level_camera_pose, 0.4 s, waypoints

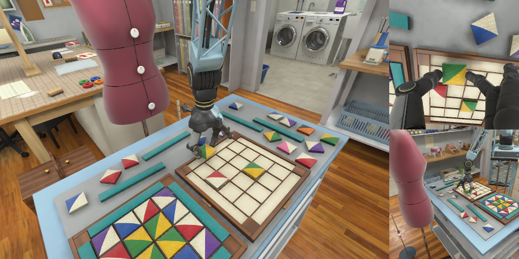R 16 479 548, 0 100 1, 69 -1 72, 52, tips 0 -39 176, 30 114 166, 0 36 178, -30 111 167. Base. Camera 563, -3 58 81, 100 5 0
R504620387500600501569499572052t500500500i500500500m500500500r500500500 B500500500

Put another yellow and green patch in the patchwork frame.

R526621384501600501573499568037t500503500m500495500
